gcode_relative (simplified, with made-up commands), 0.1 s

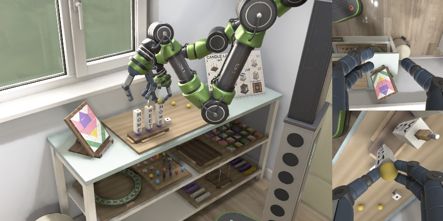R 608 -28 207, 8 4 -100, 89 45 9, 19, tips 0 -18 145, 12 18 146, -12 17 146. L 386 449 498, 6 4 -100, 39 92 6, 43, tips 0 30 146, 12 -30 146, -12 -29 146. Base. Camera -298 1341 1075, 47 -74 -49, -84 -55 3

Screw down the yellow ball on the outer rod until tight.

T1 G91 G1 X0.0 Y0.8 Z-0.1 A-0.1 B0.1 C-8.5 S3.5
T2 G91 G1 X0.0 Y0.0 Z0.0 A0.0 B0.0 C0.0 S42.8
